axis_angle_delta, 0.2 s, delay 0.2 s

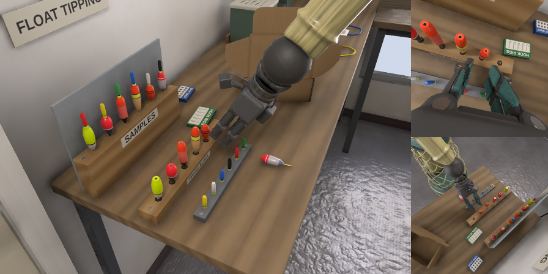R 785 -255 873, 52 -6 -85, -13 -99 0, 36. Camera 603 321 1333, 30 -73 -62, -94 -35 -3

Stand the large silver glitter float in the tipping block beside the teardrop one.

position: -2.1 -0.1 0.9; rotation: 0.07 1.00 -0.01 9.6
